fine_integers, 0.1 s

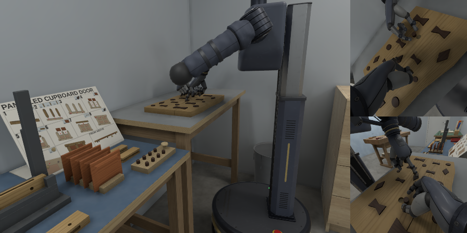R 414 -175 887, -64 3 -76, 2 100 1, 18, tips 15 24 124, 15 70 125, 7 43 74, -10 40 66, -21 40 59. L 321 -21 893, -27 14 -95, -86 41 31, 7, tips 35 -76 97, 20 -42 64, 4 -153 102, -10 -37 59, -22 -37 54. Base. Camera 92 1173 1133, 30 -91 -27, -95 -30 -5
41373,-17501,88665,-231,-24418,-270,1782,1482,2352,12420,1508,6967,12499,666,4301,7361,-955,4035,6586,-2090,3951,5931,32063,-2136,89303,15700,-25056,-3988,725,3451,-7562,9701,2050,-4238,6416,410,-15337,10225,-955,-3743,5905,-2201,-3721,5441,0,0,0

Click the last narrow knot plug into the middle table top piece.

41482,-17518,88610,-229,-24403,-273,1750,1493,2427,12425,1510,6880,12489,585,4310,7332,-957,4035,6587,-2155,3957,5875,32044,-2001,88743,15576,-24844,-4367,0,3271,-7785,9463,2009,-4151,6403,416,-15027,10488,-953,-3746,5922,-2175,-3721,5498,3,0,0
